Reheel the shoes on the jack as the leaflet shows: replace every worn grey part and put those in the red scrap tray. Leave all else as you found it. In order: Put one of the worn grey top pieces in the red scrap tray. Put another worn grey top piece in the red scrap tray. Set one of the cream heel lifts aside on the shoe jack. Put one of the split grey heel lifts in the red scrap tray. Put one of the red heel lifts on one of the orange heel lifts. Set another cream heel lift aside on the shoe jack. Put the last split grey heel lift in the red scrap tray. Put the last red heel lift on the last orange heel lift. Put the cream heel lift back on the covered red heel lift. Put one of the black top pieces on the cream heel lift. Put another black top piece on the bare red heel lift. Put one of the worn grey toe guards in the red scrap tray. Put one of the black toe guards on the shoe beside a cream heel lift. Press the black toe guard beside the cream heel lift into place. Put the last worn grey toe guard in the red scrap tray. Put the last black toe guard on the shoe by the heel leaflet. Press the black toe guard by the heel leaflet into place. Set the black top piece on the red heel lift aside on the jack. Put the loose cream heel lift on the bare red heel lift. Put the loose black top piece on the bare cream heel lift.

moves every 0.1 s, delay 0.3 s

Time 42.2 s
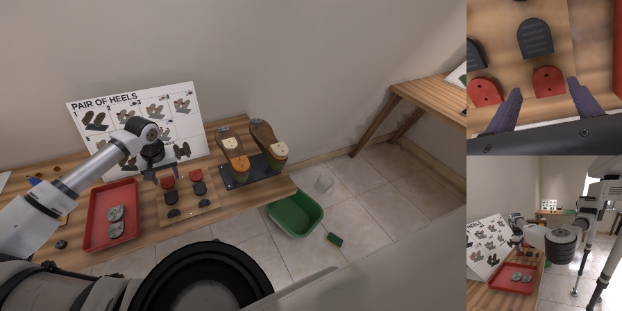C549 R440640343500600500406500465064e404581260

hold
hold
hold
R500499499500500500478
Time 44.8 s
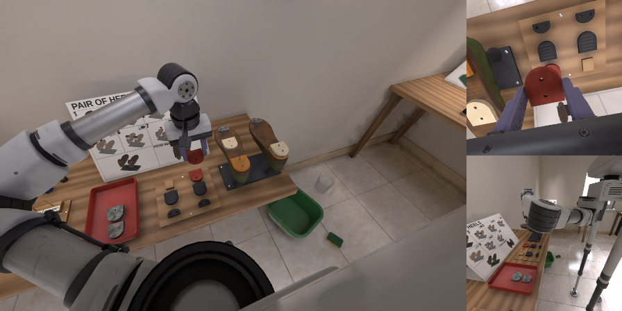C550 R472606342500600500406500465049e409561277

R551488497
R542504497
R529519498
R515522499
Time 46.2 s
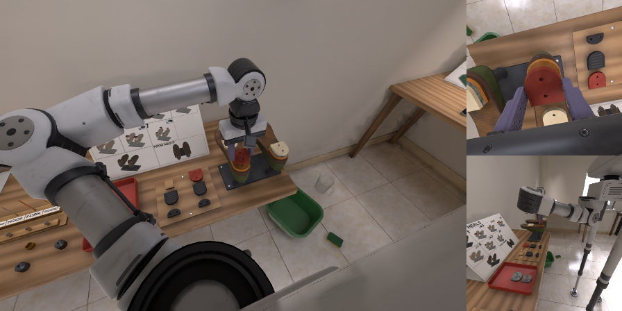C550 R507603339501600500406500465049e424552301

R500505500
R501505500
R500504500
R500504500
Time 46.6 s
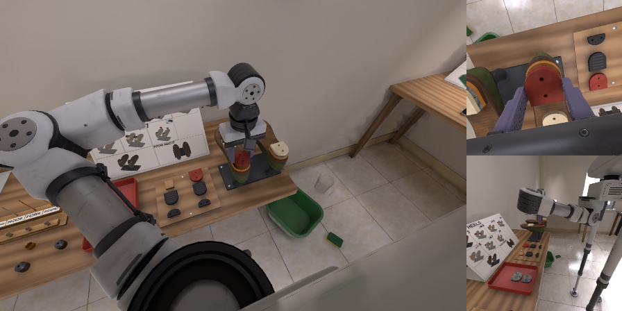C550 R507605339501600500406500465049e424553301

R500505500
R500505500
R500505500
R500505500
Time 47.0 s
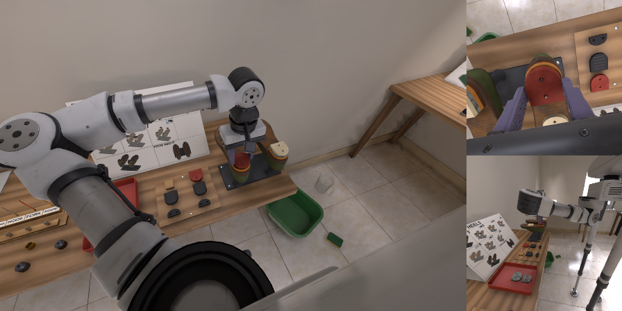C550 R507607339501600500406500465049e424554302

hold
hold
R500501500500500500515
hold
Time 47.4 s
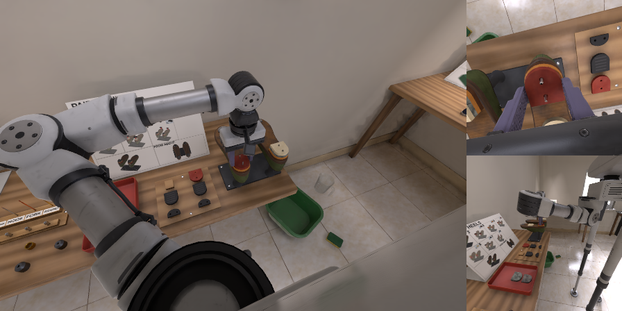C549 R507609339500600500406500465049e424555302

hold
hold
hold
hold
R500487500
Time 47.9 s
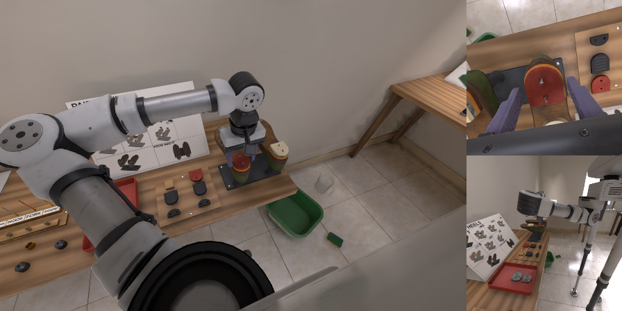C550 R507610339500600500406500465064e424555302

R503475501
R514473505
R528477511
R541484516
R548490519
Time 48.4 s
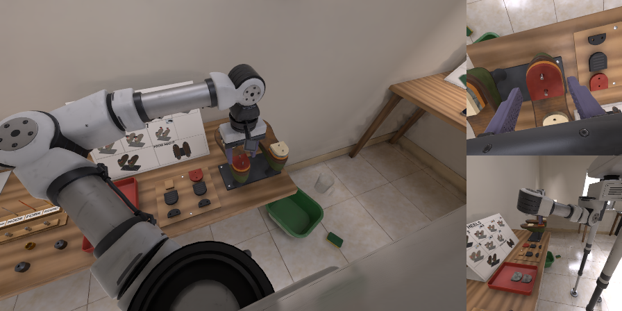C550 R507604339500600500406500465064e425552302

R548497519
R544502517
R533507512
R521510508
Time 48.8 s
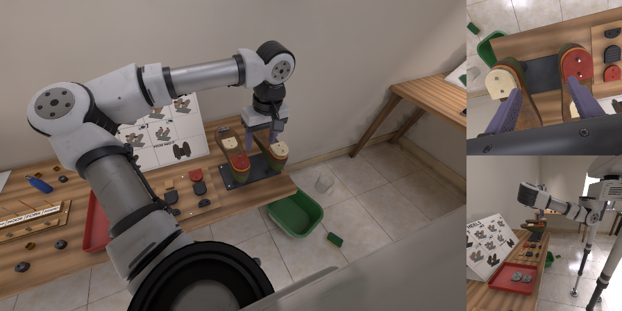C550 R523597345500600500406500465064e439547314

R509507504
R503502501
hold
hold
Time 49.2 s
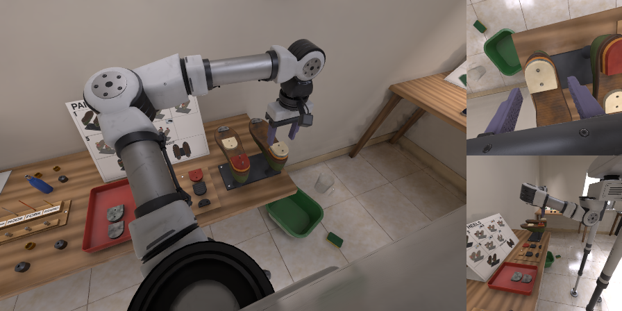C550 R538599351500600499406500465064e452547323

R500510499
R500520499
R500520499e499505501
R500514499
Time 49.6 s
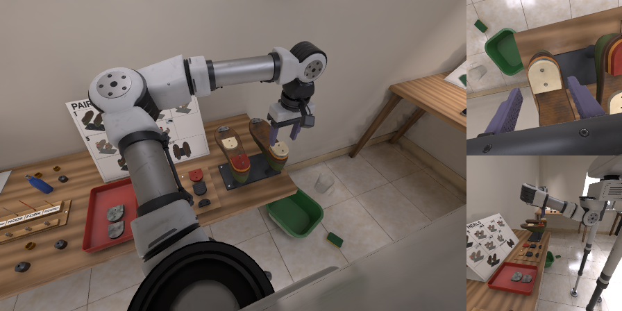C550 R539600351500600500406500465064e452547323

R499507500
hold
R500500500
hold
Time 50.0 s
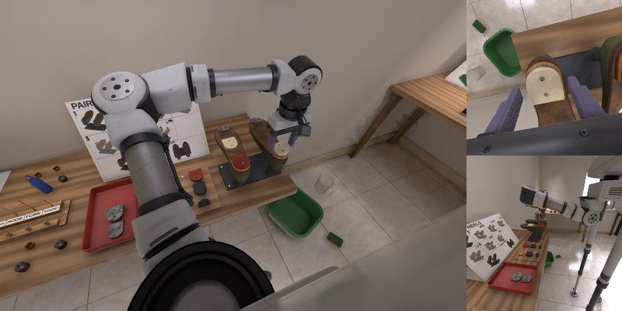C550 R539607350500600500406500465064e452549324

R500500500500500500476
hold
hold
hold
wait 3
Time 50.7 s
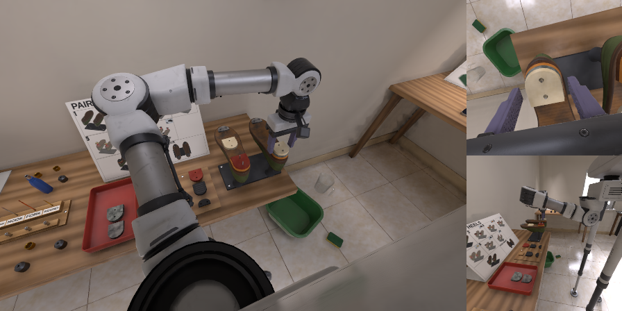C550 R539608350500600500406500465063e452549324

hold
R500495500
R500489500
R500483500
R499481502
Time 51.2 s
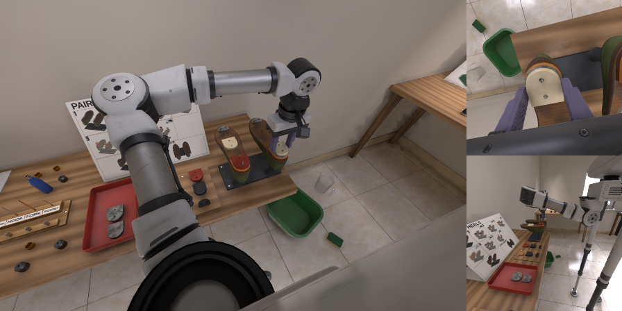C550 R539608350500600500406500465046e452549324

R494481515
R489484531
R485497542
R483511545
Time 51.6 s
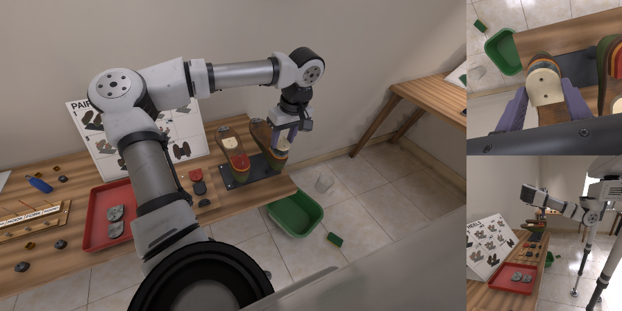C549 R539601351500600500406500465046e452547323

R486524536
R491532522
R496528510
R499518503
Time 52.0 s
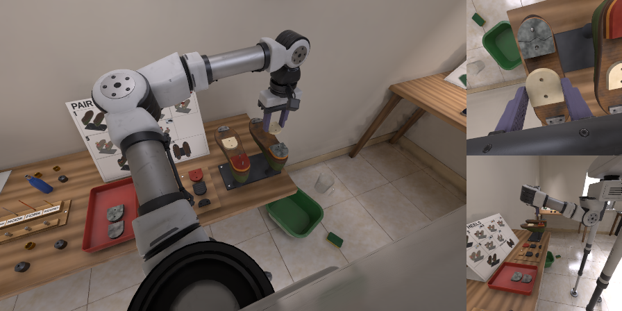C550 R533599367501600499406500465046e453549324

R500511500
R501508500
hold
hold
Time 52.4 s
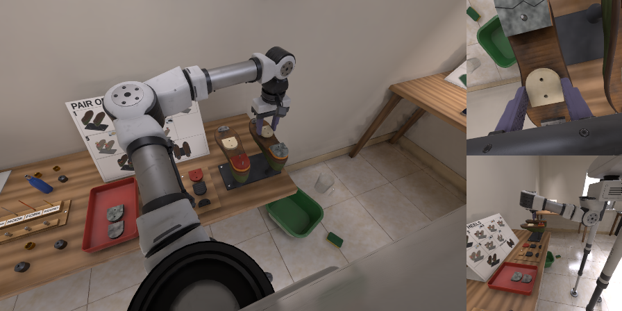C550 R530610373500600500406500465046e453554326

hold
R500500499500500500518
hold
hold
hold
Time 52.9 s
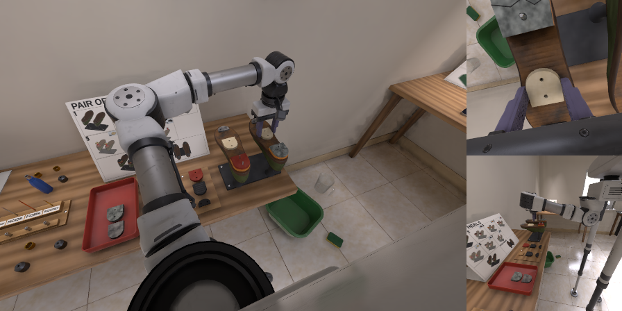C550 R531612373500600500406500465046e453555326

hold
hold
hold
hold
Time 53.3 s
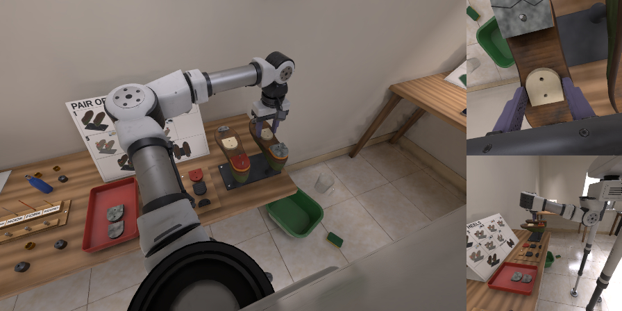C550 R531612373500600500406500465057e452555326

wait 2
R500491500
R500482500
R502474495
R505470487
R509474475
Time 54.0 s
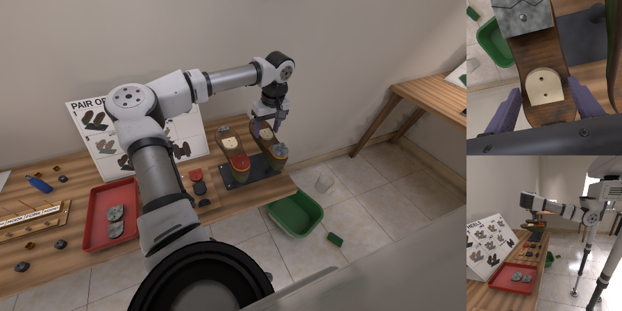C550 R531612373500600500406500465064e453555326

R513483465
R514494462
R513503465
R510508475
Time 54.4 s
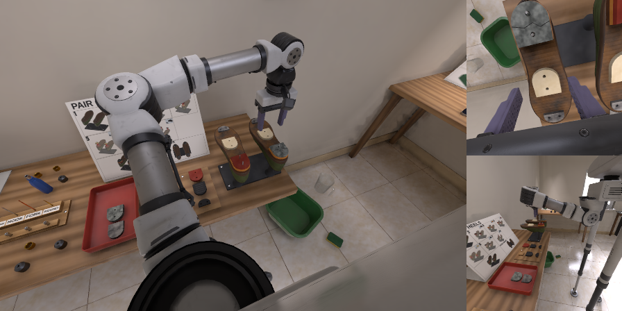C550 R533600367501600500406500465064e453549324

R506510485
R503507493
R501503498
hold
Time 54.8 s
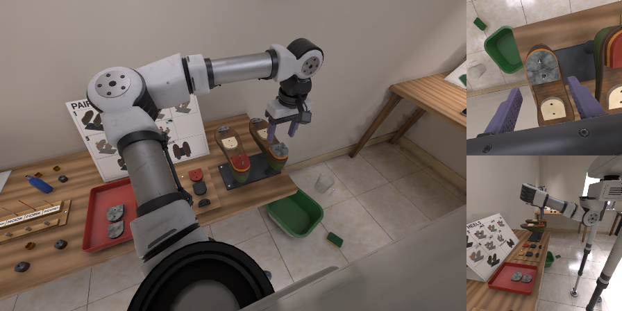C549 R538599353500600500406500465064e452546323

hold
R500510500
R500519499
R500520499
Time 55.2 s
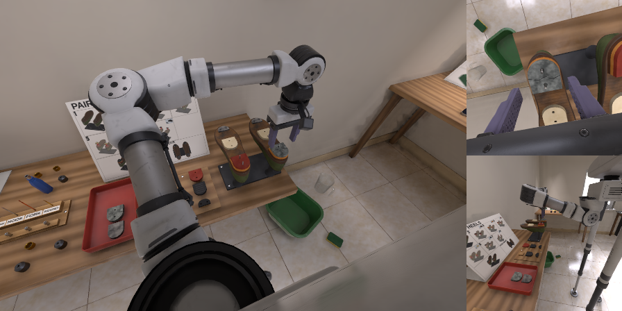C550 R539601351500600500406500465064e452547323

R500514499
R500507500
hold
hold
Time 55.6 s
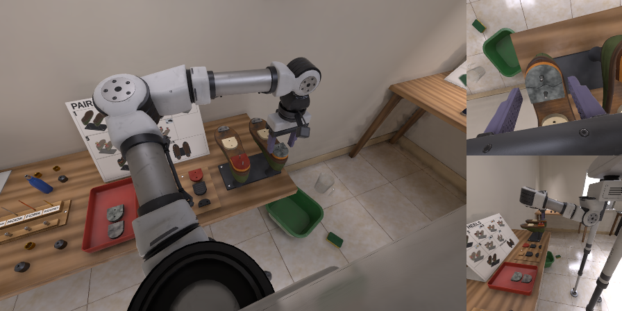C550 R539608351500600500406500465064e452550324

R500500500
R500500500500500500477
hold
hold
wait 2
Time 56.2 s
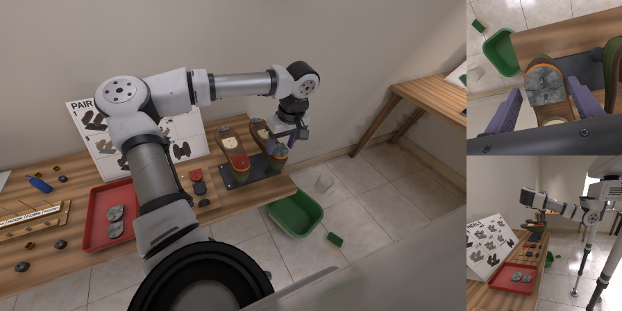C550 R539609351500600500406500465064e452551325

hold
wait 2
R500496500500500500504
R500491500
R500486500
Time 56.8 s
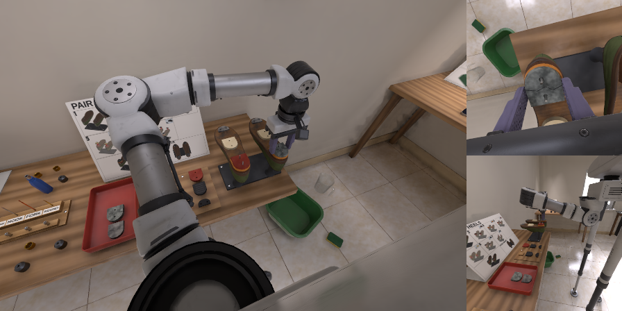C550 R539609351500600500406500465049e452551325

R500484500
R500484500
R498484499
R488481495
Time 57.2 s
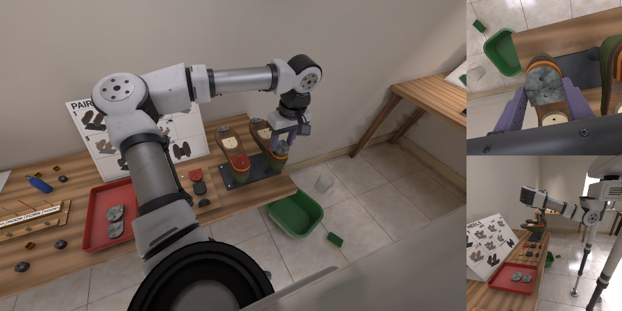C550 R539606351500600500406500465049e452549324

R475480491
R462485486
R454492483
R451498481
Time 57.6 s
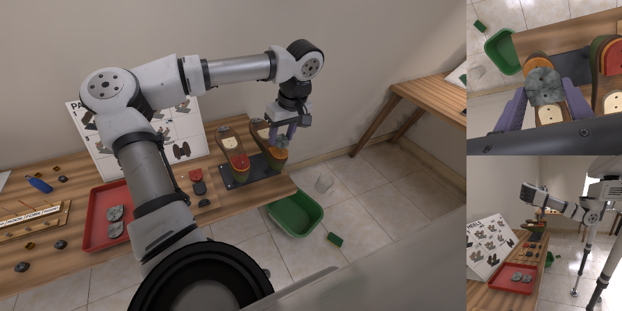C550 R537598350500600500406500465049e450546322

R451502481
R451505481e462508460
R450506481
R450507481
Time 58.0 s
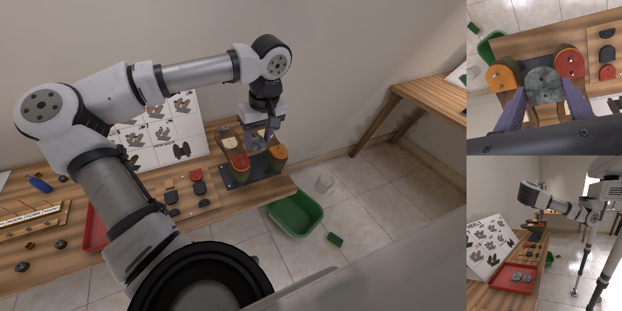C550 R515594342501600500406501465049e434546310

R451509481
R452510481
R451510481e477516449
R451511482e483502443
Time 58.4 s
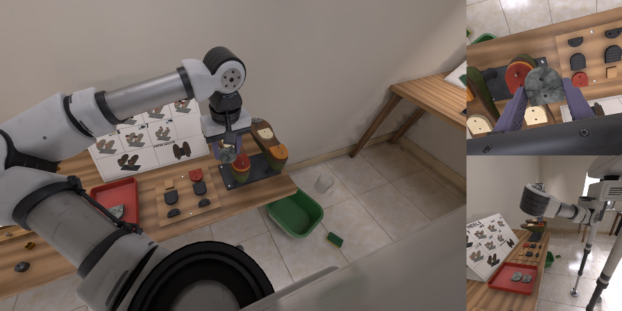C550 R494597334501600500406501465049e418551291

R452512482e487502442
R453513481e490512446
R452514482
R452515482e499510450
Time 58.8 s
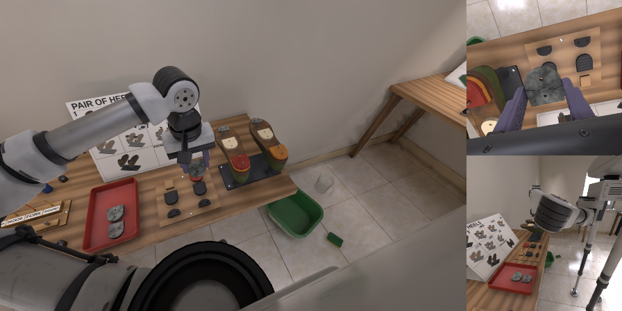C550 R472602326500600500406501465049e407557268

R453516482e503500448
R454516482e505504453
R454517483
R454520483
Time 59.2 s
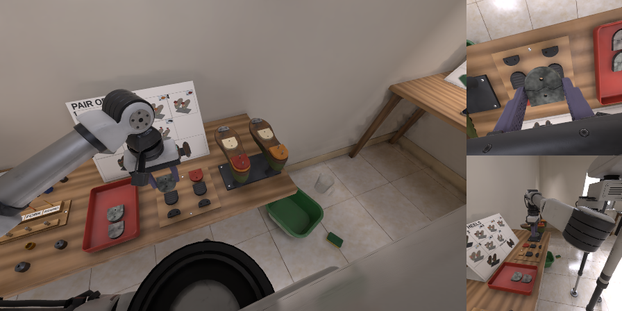C550 R452608318500600500406501465049e404563245

R454521483499500500500
R455523483
R457525483
R460528485
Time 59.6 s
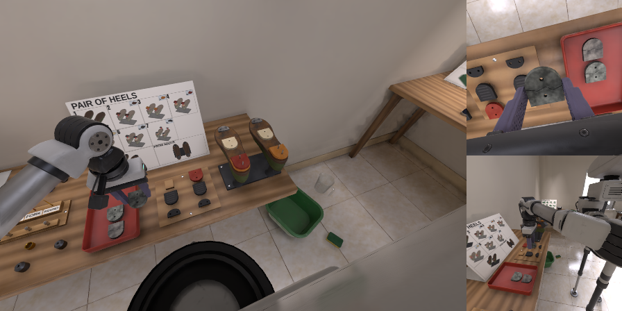C550 R431616311501600500406501465049e407568226

R463532486
R472535489
R482535494
R491531497
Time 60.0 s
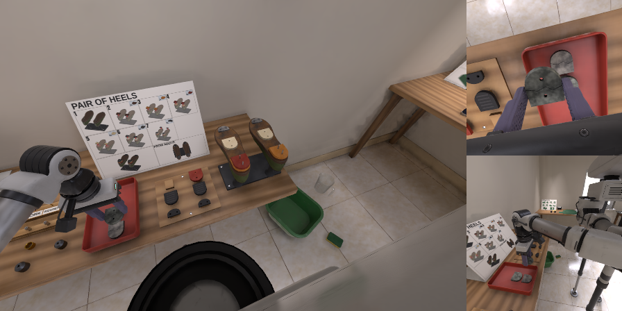C549 R413628304501600500406501465049e410575215

R498526499
R500519500
R500513501
hold
